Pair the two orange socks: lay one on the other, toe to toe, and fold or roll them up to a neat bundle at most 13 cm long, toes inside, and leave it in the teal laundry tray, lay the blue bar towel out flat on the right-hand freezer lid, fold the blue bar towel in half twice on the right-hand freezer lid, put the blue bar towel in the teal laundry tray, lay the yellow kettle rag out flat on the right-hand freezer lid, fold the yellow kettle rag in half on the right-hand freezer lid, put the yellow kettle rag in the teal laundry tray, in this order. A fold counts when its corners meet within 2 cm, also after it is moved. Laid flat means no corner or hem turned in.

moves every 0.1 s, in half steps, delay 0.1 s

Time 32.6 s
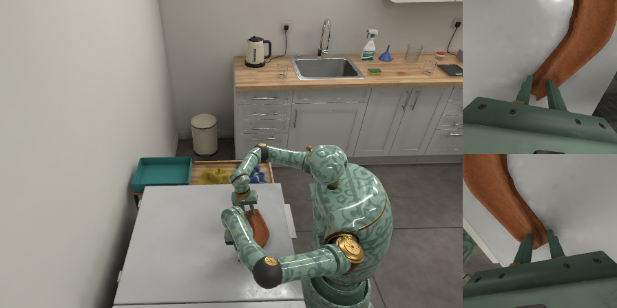C538 R512791509517598498402518512029e533751574 L505793456518598498598482487029e522724390

R487456512503500520500 L492460499501492520500
R499446527502500518500 L508456496502484518505
R495452554500502511500 L514470492502466511500
R485462575500502504500 L510488491501450503505
R478468590501500503500 L508500490503442499500
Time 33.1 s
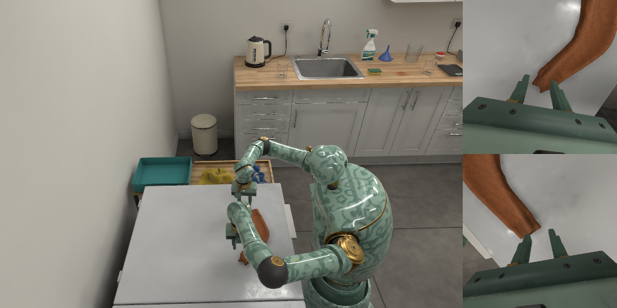C538 R508780517503600499401503513035e537742583 L505784455503600501600497506047e526720386

R477468592 L509502488503442499505
R479468592 L511502487501440498500
R478468590501500503500 L510502489501440496500
R477468592e539482538 L508502490501442496500
R478468590 L507502488501442496500
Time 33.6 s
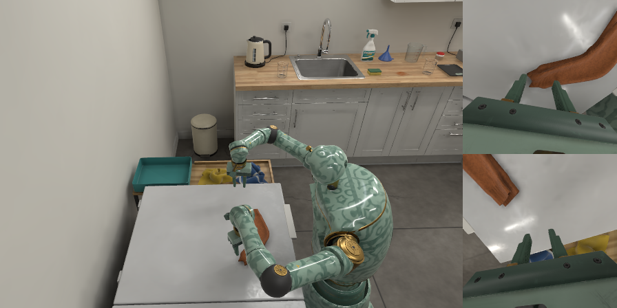C538 R502772542501600500401501513035e549736595 L506785452504600505582494557052e528724380

R479470586501500503500 L509502488501444496500
R481474576 L508500490501450496503
R487482553 L505500493501466498500
R493490525 L503500497501484498500
R497496508
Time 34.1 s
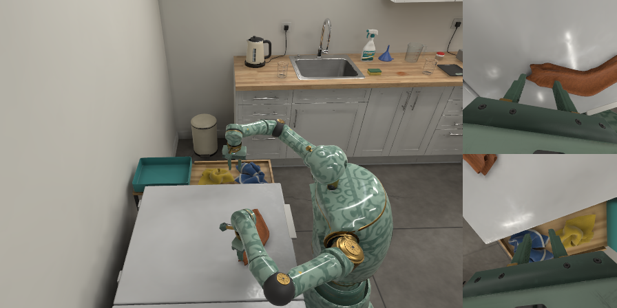C538 R498766561500600500401500513035e555732600 L508786449504600507552492585055e529726377

hold
hold
hold
hold
R503498499
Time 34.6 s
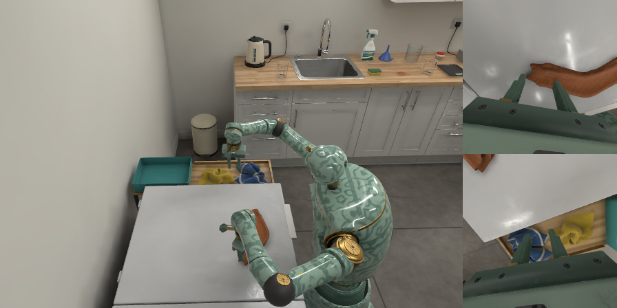C538 R498765561500600500401500513035e555732600 L508786449505600507551491586055e529726377

L500502500
L501516496e501502498
L500532494
L498538493
L498538493
